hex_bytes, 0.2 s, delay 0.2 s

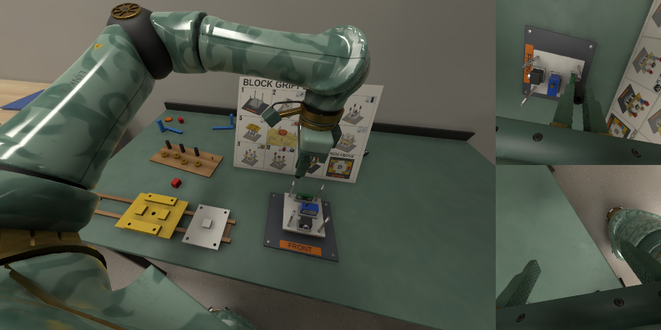R 438 248 -9, 0 100 1, -52 1 -85, 110. L 123 280 263, -1 100 0, 20 0 98, 13. Base. Head 29 46. Camera 445, 0 72 70, 100 0 0

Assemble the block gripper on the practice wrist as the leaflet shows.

80080080080080080000081D805872800800800FFF800800800800800
